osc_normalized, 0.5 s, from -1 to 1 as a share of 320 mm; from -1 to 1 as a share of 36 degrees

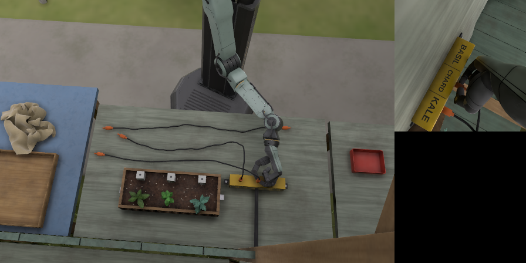R 555 465 72, 91 -30 -28, 30 95 -7, 2, tips 21 41 128, 24 70 131, 8 54 76, -14 52 68. Base. Camera 925 370 1457, -31 -16 -94, -46 89 0

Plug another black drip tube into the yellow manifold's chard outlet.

[0.002, 0.000, 0.003, 0.000, 0.000, 0.000, 0.82, 0.001, -0.026, 0.002, -0.002, 0.026, 0.000, 0.000, -0.002, 0.011, 0.000, -0.003, 0.009, 0.000, 0.000, 0.000]
